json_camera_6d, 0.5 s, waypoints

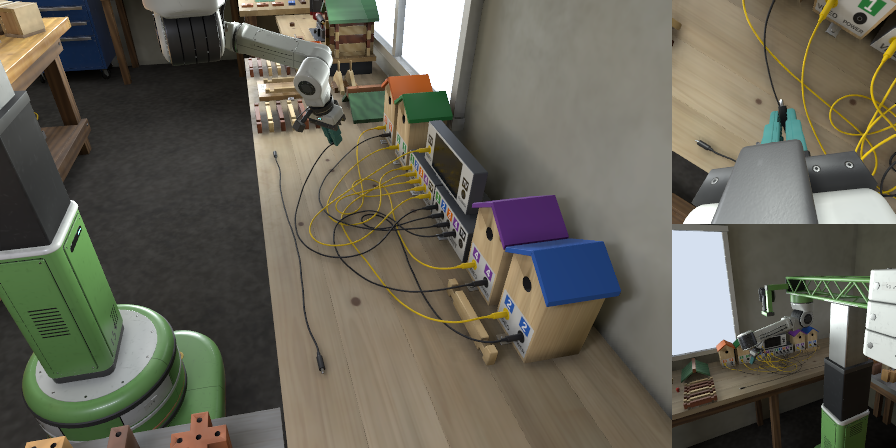R -3 -246 1348, 26 53 81, 79 36 -49, 11. Base. Camera 712, 0 -80 -60
{"arm": {"position": [-0.003, -0.246, 1.348], "rotation": [0.553, -0.767, 0.326, 0.791, 0.359, -0.495], "gripper": 0.011}, "base": [0.000, 0.000, 0.000]}

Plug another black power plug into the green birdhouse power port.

{"arm": {"position": [0.104, -0.231, 1.370], "rotation": [0.833, -0.552, 0.026, 0.385, 0.547, -0.743], "gripper": 0.000}, "base": [0.000, 0.000, 0.000]}
